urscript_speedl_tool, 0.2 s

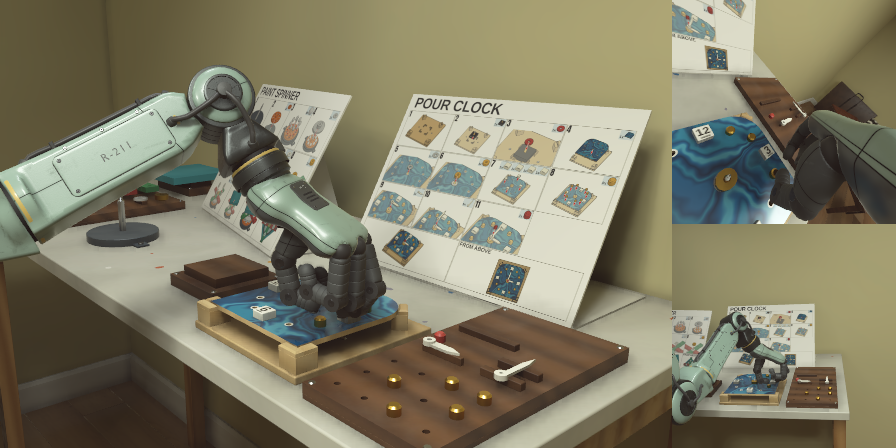R -10 294 745, -2 100 2, 91 2 -42, 8, tips 22 37 129, 24 75 131, 8 53 89, -13 48 79. Camera 1164, 0 24 97, 100 0 0

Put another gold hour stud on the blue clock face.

speedl(in_tool([-0.091, 0.155, 0.010, -0.04, -0.03, 0.00]), a=5)
rq_move(239)
set_thumb([0.000, 0.000, 0.000])
set_index([0.000, 0.000, 0.000])
set_middle([0.000, 0.000, 0.000])
set_ring([0.000, 0.000, 0.000])
